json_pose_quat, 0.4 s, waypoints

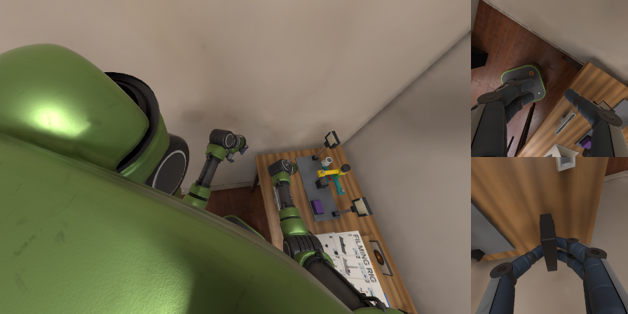R 544 42 106, 33 23 -91, -57 82 0, 12, tips 0 -14 144, 12 15 146, -12 15 146. L 404 262 233, -1 0 -100, 93 -37 -1, 46, tips 0 32 145, 12 -31 146, -12 -31 147. Base. Camera 83 38 1029, 35 25 -90, 58 -81 0
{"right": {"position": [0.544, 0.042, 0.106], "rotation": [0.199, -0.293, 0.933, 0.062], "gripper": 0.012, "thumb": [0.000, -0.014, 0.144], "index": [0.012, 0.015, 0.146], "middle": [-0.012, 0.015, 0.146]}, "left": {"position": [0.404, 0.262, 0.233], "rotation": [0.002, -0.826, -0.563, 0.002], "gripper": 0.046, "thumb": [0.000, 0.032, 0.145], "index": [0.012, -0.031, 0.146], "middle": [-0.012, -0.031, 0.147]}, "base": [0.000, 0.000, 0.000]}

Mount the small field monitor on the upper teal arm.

{"right": {"position": [0.482, -0.051, 0.230], "rotation": [0.182, -0.295, 0.936, 0.055], "gripper": 0.000, "thumb": [0.000, 0.009, 0.132], "index": [0.012, -0.006, 0.137], "middle": [-0.012, -0.005, 0.137]}, "left": {"position": [0.404, 0.261, 0.233], "rotation": [0.002, -0.826, -0.563, 0.001], "middle": [-0.012, -0.031, 0.146]}, "base": [0.000, 0.000, 0.001]}
